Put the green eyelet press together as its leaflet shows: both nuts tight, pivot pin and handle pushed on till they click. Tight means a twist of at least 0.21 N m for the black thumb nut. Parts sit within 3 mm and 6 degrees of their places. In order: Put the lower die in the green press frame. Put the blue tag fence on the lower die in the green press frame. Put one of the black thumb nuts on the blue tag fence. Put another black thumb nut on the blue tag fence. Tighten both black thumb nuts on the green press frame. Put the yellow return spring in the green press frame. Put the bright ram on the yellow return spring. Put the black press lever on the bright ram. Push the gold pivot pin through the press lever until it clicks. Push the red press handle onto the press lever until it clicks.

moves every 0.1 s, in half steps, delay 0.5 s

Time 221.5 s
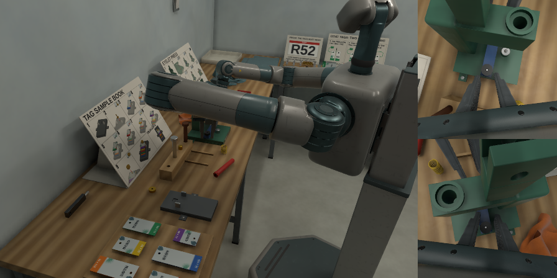C530 R508678586478593470419500559034e603630627 L503678560498593538600500507033e471585462

R479498508 L478496491
R463496477 L485498455
R455498451 L495498433
R454498441 L498498423
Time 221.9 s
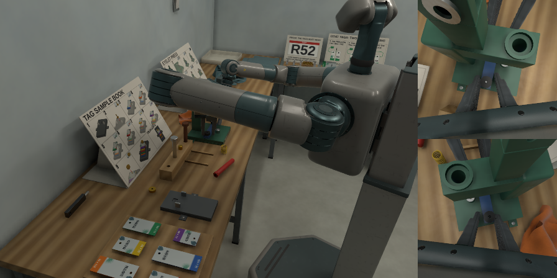C530 R513678594477593470419499559033e610630630 L502678570497593537600500507033e474585471

R471498444 L512498439
R500498455 L526500467e497494486
R521498485 L525500506e507496526
R540498523 L515498540e512498548
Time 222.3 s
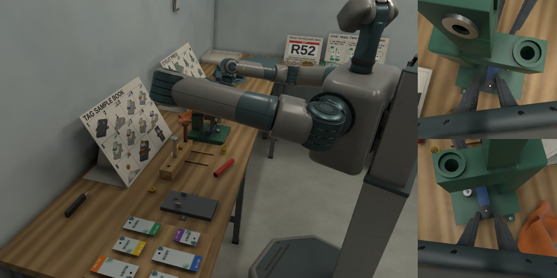C530 R510678593479593470419500559035e607629628 L501678567498593537600500506035e473586467

R547498549 L507496564e515502559
R551500558 L503496570e517506563
R533500556 L488498554e511510542
R506498544 L473496528e503508514
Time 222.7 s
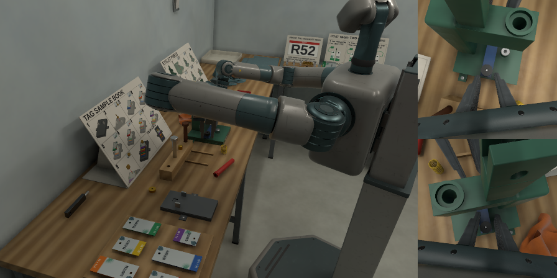C530 R507678585478593470419500559033e603630627 L503678560498593538600500507033e471585462

R483496513 L476496490e494502482
R468496480 L488498459
R472498466 L497500456
hold
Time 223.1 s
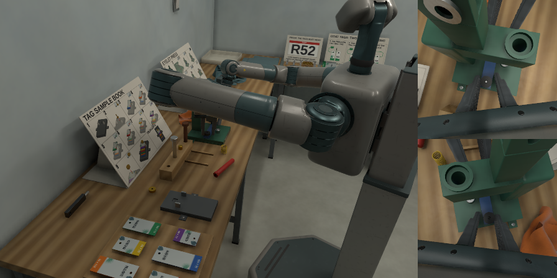C530 R512678592476592470419498559035e610630630 L502678569497593537600500507034e474585471

R482498472
L499498490
hold
hold
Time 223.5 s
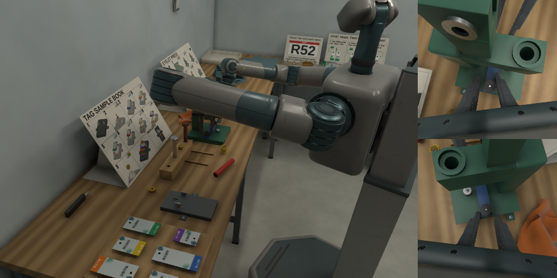C530 R511678595479593471419500559034e608629629 L501678568498593537600500506033e473585468

hold
L495498497
R487498490 L493498484
R472498473 L491498461
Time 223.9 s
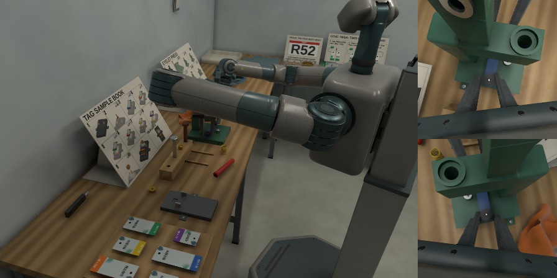C530 R509678592479593470419501558034e605629628 L501678565498593538600500506035e472585466

R472498469 L494498456
R488498474 L503498473
R502498485499494502500 L508498498502494501500
R512498496498482503500 L509498515502488501500
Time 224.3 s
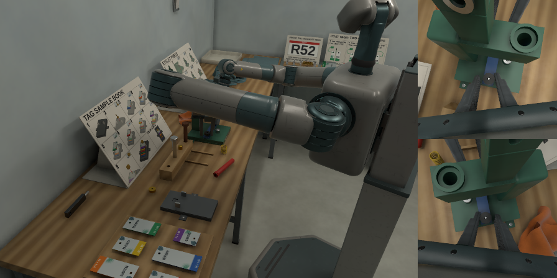C530 R509678591479593470419500559035e605629628 L501678565498593537600499506035e472585466

R515498502496470502500 L507496523504480500500
R513496506496460502500 L503496525506476501500
R510496506497454501500 L501496522506478501500
R508496505497452501500
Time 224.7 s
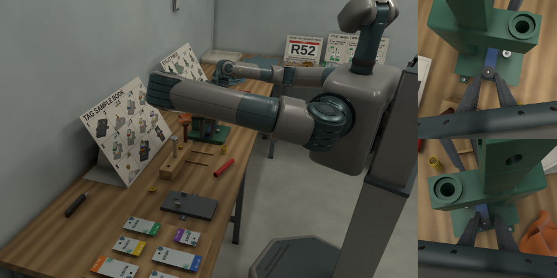C530 R507678588479593469418500558033e603630627 L501678561498593538600500507034e471585462

R510496506497452501500 L501496506502492501467
R510496506497454501500
R508498505499462502500 L503498499500508500500
R505498503499474502500 L500498500500524500500e498494492
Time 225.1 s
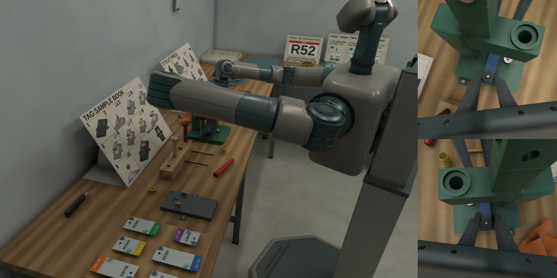C530 R508678589483592465410500543033e602629627 L502678564493592539598500517033e472586466

R503498502499488502467 L501498498502540501500
L501498498502548501500
R503498499500508500500 L501498498502552501500
R503498499500524500500 L501498498500554500500
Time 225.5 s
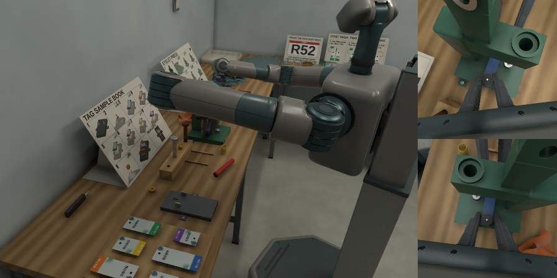C530 R510678590492591460402500520033e599628625 L502677565492591540598500520027e472587467

R501498498501538498500 L501498498500554500500
R500498500500550500500 L501498498502556501500
R500498500500554500500 L501498498502546501500
R500498500500556500500 L501498498502532501500
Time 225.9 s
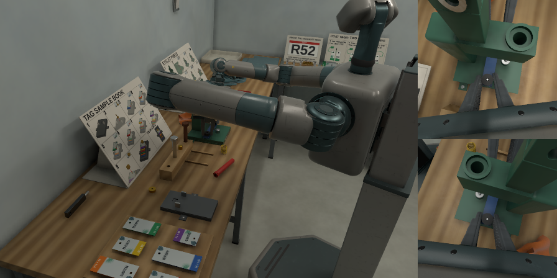C530 R510678590494591459401500515027e598628625 L502677565501591541600500498027e472586464

R502498501500556500500
R501498498500556500500
R501498498498546499500
R501498498498530499500
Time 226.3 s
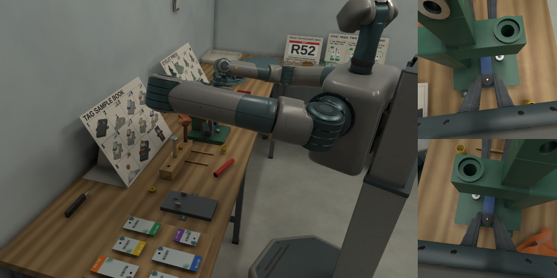C530 R509678590485591462407500536027e603629627 L502677565513591539596499470027e471588462

hold
hold
hold
hold
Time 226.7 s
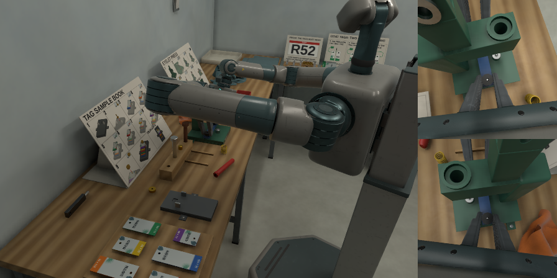C530 R509678591475591468420499560026e608630629 L502677565515591538593500464026e471588462

hold
hold
hold
R500498496
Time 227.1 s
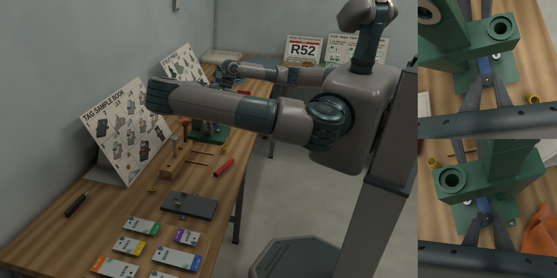C530 R509678591473591469424500565025e609631629 L502677565515591538593500464026e471588462

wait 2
R500498496500518500500 L501498498499516502500
R499498497500534500500 L501498498499532502500
R499498497500548500500 L501498498499546502500
R499498497500552500500 L502498497502550501500e501520510
R499498497498540499500 L501498498502538501500
R501498498498526499500 L501498498502524501500
hold
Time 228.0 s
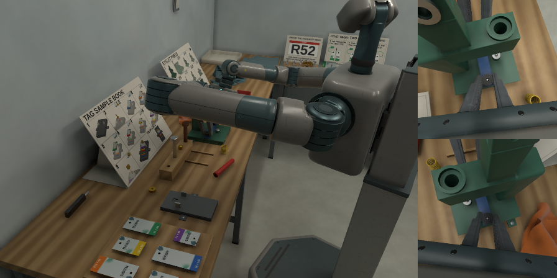C530 R509678591473591470426500567025e610631629 L502677565516591538592500461026e471589462

hold
hold
R502498497500502500500
R502498497500502500515 L501498498502504501500
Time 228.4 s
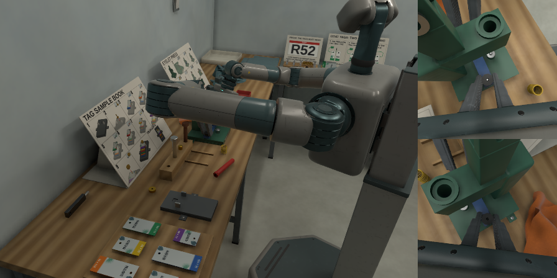C530 R509678590466591477443500582027e612632630 L502677565524591533581499442026e471591463

R502498497500502500509 L501498498502518501500
L502498497500534500500
L502498497500546500500
L502498497500550500500
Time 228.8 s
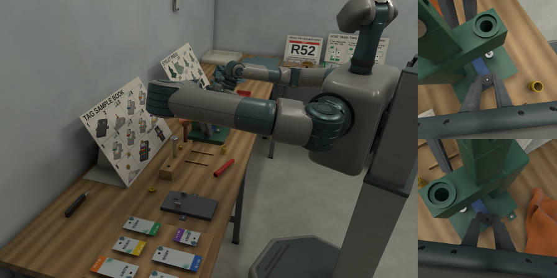C530 R509678590466591478446500584027e612632630 L502677565525591532579500439026e471591463

L502498497502540501500
hold
hold
R501498498
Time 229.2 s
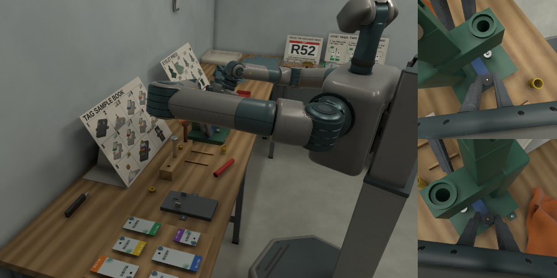C530 R509678590466591478447500585036e612632630 L502677565529591529572500430026e471594464

hold
hold
hold
hold
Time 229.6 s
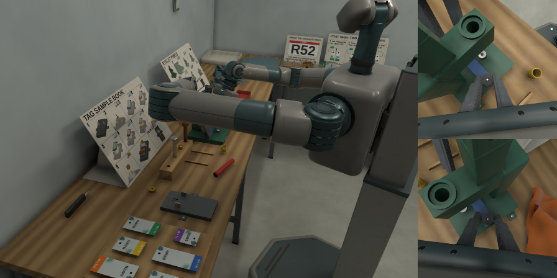C530 R509678590466591478447500585036e612632630 L502677565533591524560500420026e472596466

hold
L504498498
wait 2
L504498498500516500500
L504498498500530500500
L504498498500542500500
L504498498500544500500
L506498499500534500500
hold
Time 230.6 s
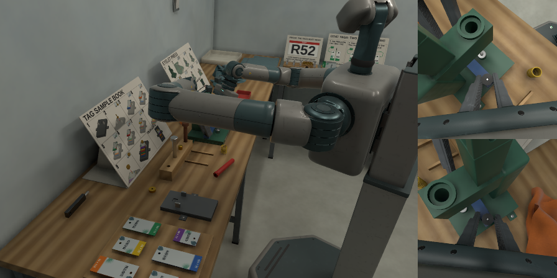C530 R509678590466591478447500585036e612632630 L502677565533591524559500419026e472596466

L504498498
hold
hold
hold
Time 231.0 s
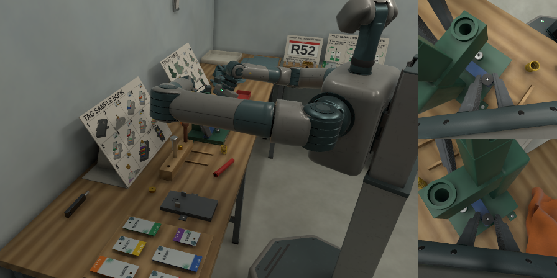C530 R509678590466591478447500585036e612632630 L502677565537591518543500410027e473598470

R508482503 L504498498500502500515
R517464506500500500512 L502494497500502500509
R541448502500498500500 L496480495
R567442490500496500500 L486462489501502503514
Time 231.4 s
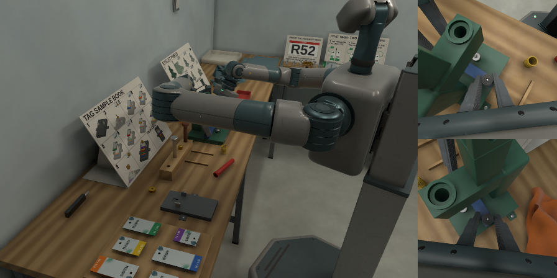C530 R509678590466591478447500585036e612632630 L503677565538591516538500408027e473599471

R600454468501492498500 L477438469499502506500
R624470448502490497500 L473420441496504510500
R636486429502488497500 L475412404495506516500e486426428
R631494415503486495500 L475412374491508522500e487416404
R595496394503486495500 L471414354490510527500e491412390
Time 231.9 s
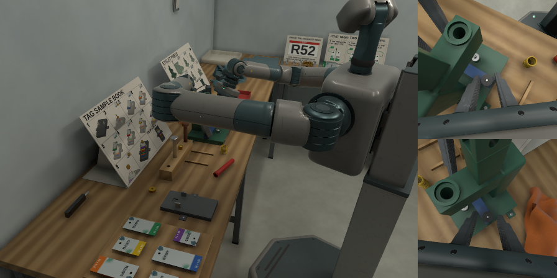C530 R512673591466591478447500584048e615629632 L503676565538591515537500407036e473598470

R549494373501486494500 L463416347489510529500e496420386
R507494353501486494500 L448418349489510529500e502428388
R476492343501486494500 L432420356489510529500e507436391
R453492348503486495500 L405424372488510530500e510446405
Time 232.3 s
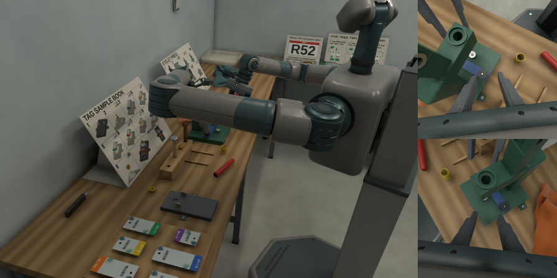C530 R530668584467592478443499582048e627628635 L499665556533593513535501406050e471588461

R435492363502488497500 L386432391488510530500e511456418
R425506394502490497500 L387456413490510527500e509474440
R421524427501492498500 L402484434492508521500
R438538456 L437514458493506515500
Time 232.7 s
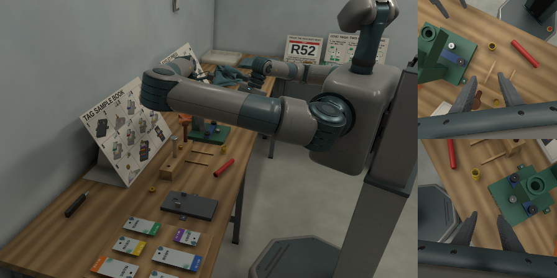C530 R538668565471593477437499578048e616629632 L493653534519598507531501405050e470576442

R460542477 L466530479
R483534489 L486528492
hold
L502506501
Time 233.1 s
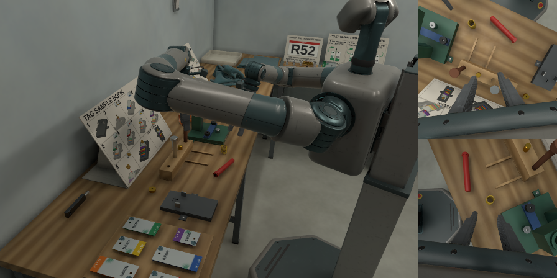C530 R528668545475594477432500574048e595630622 L477643518505600502525501403050e472570430

hold
hold
hold
L503498499
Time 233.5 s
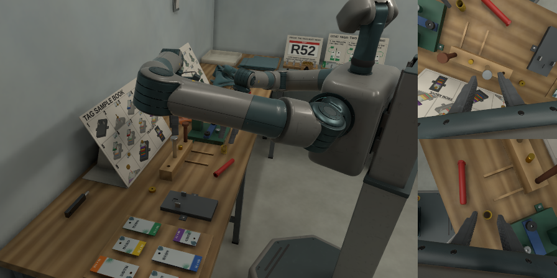C530 R521674541476594476431500572048e591634619 L470647514500600500523500403050e472572429

hold
R502498501
hold
hold
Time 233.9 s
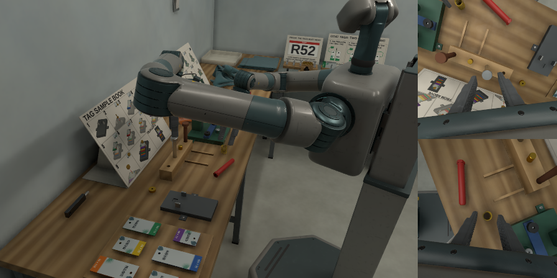C530 R521674541475594476431500572048e591634619 L470648514500600500523500403050e471572429

R500504500
R499514497
R499526494
R497536493
R497536493500498500500
R497532493
R499520494
hold
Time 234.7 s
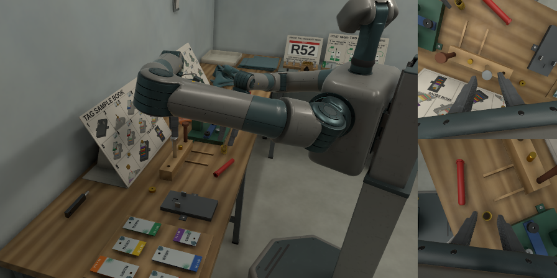C530 R521676541475594476431500572048e591635618 L470648514500600500523500403050e471572429

hold
hold
R502498501500500500460
R502498501500500500460
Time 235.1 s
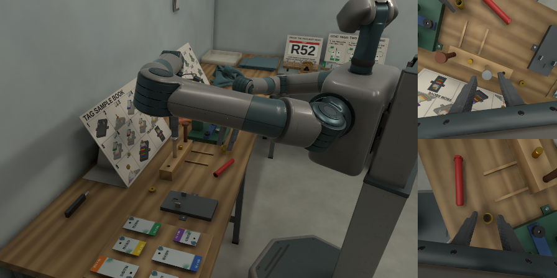C530 R520681540476594476430500572048e592638617 L470648514500600500523500403050e471572429

R502498501500500500469
hold
R503496499
R503484499
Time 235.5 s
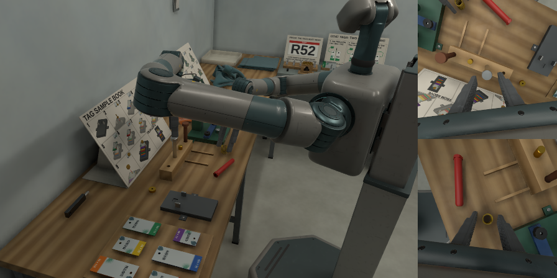C530 R520682540476594476430500572031e592638617 L470648514500600500523500403050e471572429

R502466504
R502436523
R505410545
R511390568
R521382584
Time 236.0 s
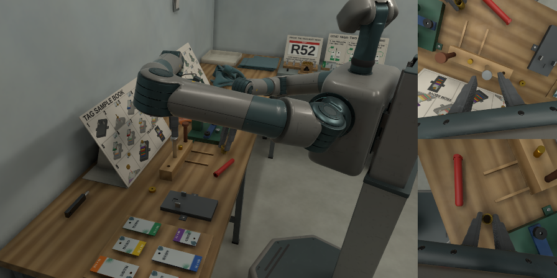C530 R520682540476594476430500572025e591638617 L470648514500600500523500403050e471572429

R525378591
R528378595
R521382595
R507388594
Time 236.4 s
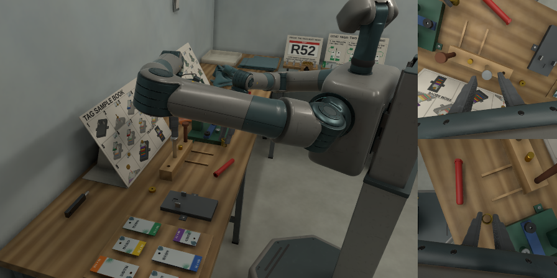C530 R520671545475594476430500572025e592631620 L470648514500600500523500403050e471572429

R475404588
R446424579
R440458562
R451490540
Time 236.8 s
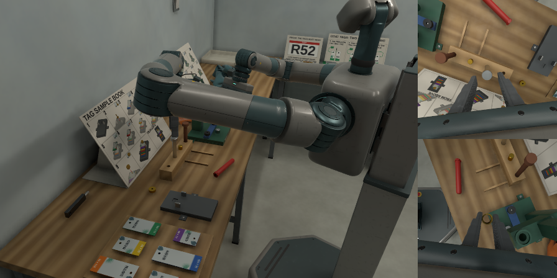C530 R523652559475594476430500572025e599619628 L470648514500600500523500403050e471572429

R471512520
R485522509
hold
hold
